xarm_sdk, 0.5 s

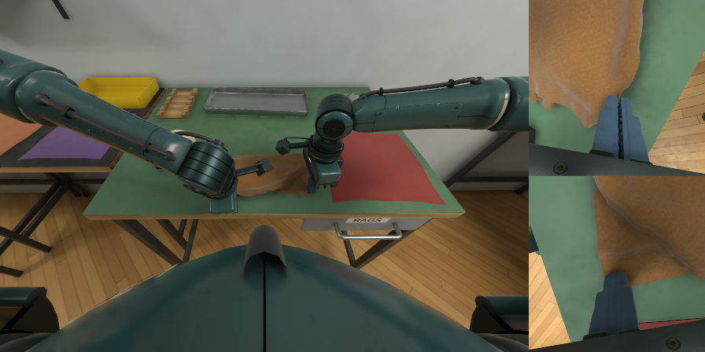R 397 -122 833, 0 0 -100, 99 10 0, 0. L 373 82 845, 43 0 -90, -90 -10 -43, 1. Base. Head 0 50. Camera 106 0 1228, 64 0 -77, 0 -100 0
right.set_servo_cartesian([397.3, -122.0, 833.3, 179.9, 0.2, 96.0])
right.set_gripper_position(0)
left.set_servo_cartesian([372.7, 81.7, 845.4, -154.8, -2.2, -84.8])
left.set_gripper_position(11)
base.move(0.0, 0.0, 0.0)
head.move(0.0, 50.0)

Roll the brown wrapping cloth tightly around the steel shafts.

right.set_servo_cartesian([390.0, -131.6, 830.8, 180.2, 0.3, 96.0])
right.set_gripper_position(2)
left.set_servo_cartesian([372.8, 81.7, 845.4, -154.8, -2.2, -84.8])
left.set_gripper_position(0)
head.move(0.2, 49.9)
